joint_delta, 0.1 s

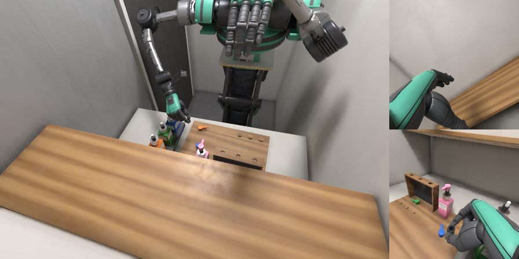R joints 54 84 -82 119 84 -13 24, 421 -210 161, 3 52 -85, 97 21 16, 6, tips 17 31 124, 16 60 126, 7 44 65, -10 42 58, -22 41 53. L joints 96 8 -48 83 25 -96 46, 582 2 624, 49 0 -87, -87 0 -49, 96, tips 15 12 123, 21 -106 124, 4 -106 125, -13 -107 122, -28 -104 102. Torso joints 355. Base. Camera 980 46 855, -57 -23 -78, -28 96 -8

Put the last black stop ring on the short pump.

R491531520477810466178494t500505499i501496499m500500502r500500501l501500501
